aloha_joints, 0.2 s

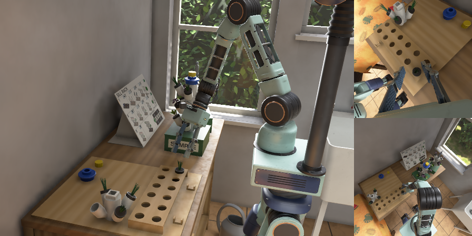R joints 26 26 -8 134 60 40 -148, 384 -64 144, 25 45 -86, 87 -49 0, 54. Torso joints 438. Base. Camera 128 1213 790, 20 -91 -36, -97 -23 5
[0.457, 0.460, -0.144, 2.336, 1.054, 0.706, -2.589, 0.39, 0.438, 0.000, 0.000, 0.000]

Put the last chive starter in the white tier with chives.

[0.556, 0.524, -0.193, 2.269, 0.979, 0.825, -2.696, 0.39, 0.438, 0.000, 0.000, 0.000]
